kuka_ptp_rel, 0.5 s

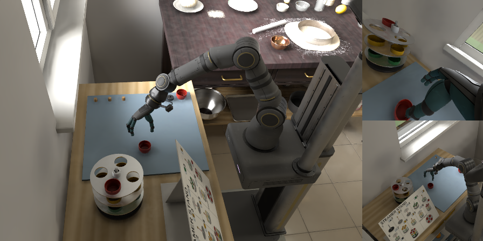R joints 26 26 9 104 50 30 -62, 539 -55 130, -4 25 -97, 99 13 0, 64, tips 13 0 104, 17 77 105, 3 78 105. Torso joints 562. Base. Camera 588 807 1095, -16 -68 -72, -99 15 8

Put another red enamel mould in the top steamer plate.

PTP_REL {A1 2.77, A2 3.69, A3 2.26, A4 0.47, A5 3.54, A6 -2.34, A7 -6.46}
GRIP(64.8)
